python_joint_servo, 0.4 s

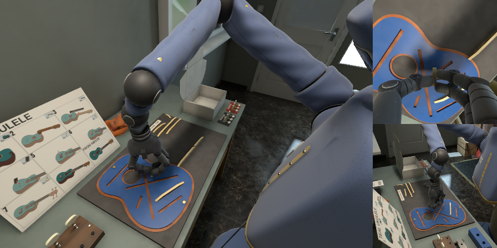R joints 119 -5 -106 108 -67 28 -27, 525 223 61, -8 -9 -99, -65 -75 12, 1, tips 0 -13 158, 15 11 160, -15 11 160. Torso joints 508. Base. Camera 171 483 625, 49 -62 -62, -76 -65 6
arm.servo_j([2.075, -0.080, -1.849, 1.886, -1.167, 0.482, -0.466])
arm.gripper.move(0.001)
arm.move_thumb(0.000, -0.013, 0.158)
arm.move_index(0.015, 0.011, 0.160)
arm.move_middle(-0.015, 0.011, 0.160)
torso.move(0.508)
base.move(0.000, 0.000, 0.000)

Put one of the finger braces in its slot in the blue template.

arm.servo_j([2.031, -0.199, -1.793, 1.778, -1.196, 0.516, -0.201])
arm.gripper.move(0.000)
arm.move_thumb(0.000, -0.011, 0.157)
arm.move_index(0.015, 0.009, 0.159)
arm.move_middle(-0.015, 0.009, 0.159)
